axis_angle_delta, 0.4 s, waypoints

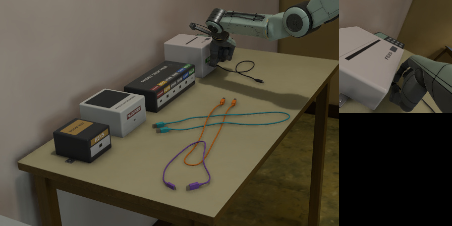R 467 -665 35, 17 -14 -97, -63 -78 0, 1, tips 21 41 129, 26 68 131, 8 54 76, -14 52 67. Base. Camera 942 1376 805, -12 -90 -42, -99 16 -5

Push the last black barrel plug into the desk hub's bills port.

position: -0.8 0.4 2.7; rotation: 0.60 -0.15 0.79 1.6; gripper: 1.6; thumb: 0.1 -0.9 0.0; index: -0.2 1.2 -0.1; middle: 0.0 -0.2 1.2; ring: 0.0 -0.2 0.9
base: 0.0 0.0 0.0
